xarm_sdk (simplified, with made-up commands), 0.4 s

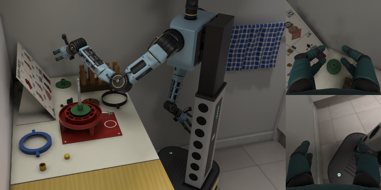R 44 -188 489, -51 -47 -72, -56 82 -13, 112, tips 19 -66 131, 19 66 131, -19 66 131, -19 -66 131. L 682 285 1017, 79 -27 -55, -32 -95 0, 40, tips 19 28 131, 19 -28 131, -19 -27 131, -19 27 131. Base. Camera -548 1636 1857, 40 -76 -52, -88 -48 3
right.set_servo_cartesian([44.3, -188.1, 489.1, -169.6, -43.1, -152.7])
right.set_gripper_position(850)
right.move_thumb(18.6, -65.9, 131.1)
right.move_index(18.6, 65.7, 131.2)
right.move_middle(-18.6, 65.7, 131.2)
right.move_ring(-18.6, -65.7, 131.2)
left.set_servo_cartesian([681.7, 284.8, 1016.7, -179.7, -56.9, -18.9])
left.set_gripper_position(301)
left.move_thumb(18.6, 28.0, 131.5)
left.move_index(18.6, -27.8, 131.2)
left.move_middle(-18.6, -27.5, 131.2)
left.move_ring(-18.6, 27.3, 131.2)
base.move(0.0, 0.0, 0.0)

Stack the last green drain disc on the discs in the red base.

right.set_servo_cartesian([44.4, -188.1, 489.2, -169.6, -43.1, -152.7])
left.set_servo_cartesian([696.8, 274.8, 922.2, -179.9, -54.3, -29.0])
left.set_gripper_position(302)
left.move_thumb(18.6, 27.9, 131.4)
left.move_index(18.6, -27.8, 131.1)
left.move_middle(-18.6, -28.0, 131.2)
left.move_ring(-18.6, 28.2, 131.2)
base.move(0.1, -0.1, 0.0)
